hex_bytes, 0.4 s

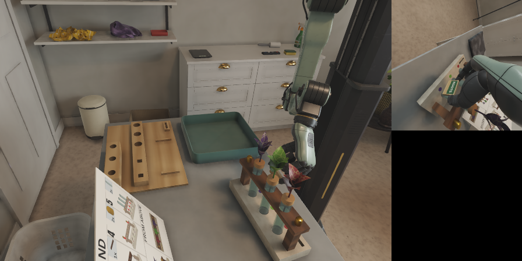R 283 541 582, -58 81 7, 30 29 -91, 29, tips 19 23 149, 19 87 150, 8 54 77, -14 51 68. Base. Camera 671, 2 56 83, 100 -3 0

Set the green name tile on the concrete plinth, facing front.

778CB77CA61678C958E1C80080080080080080080080080080080080E800800800
